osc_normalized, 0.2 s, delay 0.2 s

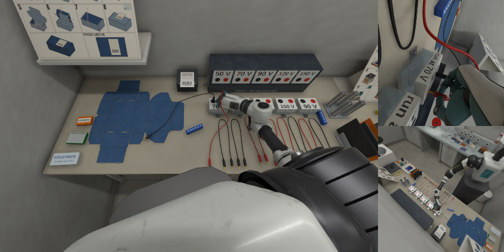R 495 -376 81, 90 -20 -39, 22 97 1, 0, tips 18 35 107, 19 54 110, 7 45 62, -10 44 55, -22 42 50. Base. Head -20 60. Camera 54 -28 714, 46 -17 -87, -34 -94 0

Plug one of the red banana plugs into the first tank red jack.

[-0.011, 0.001, -0.042, 0.065, -0.021, 0.000, 1.00, 0.006, 0.033, -0.028, 0.010, -0.023, -0.031, 0.000, 0.000, 0.006, 0.006, -0.001, 0.011, -0.003, 0.000, 0.006, 0.000, 0.000, 0.000, 0.000, 0.000]
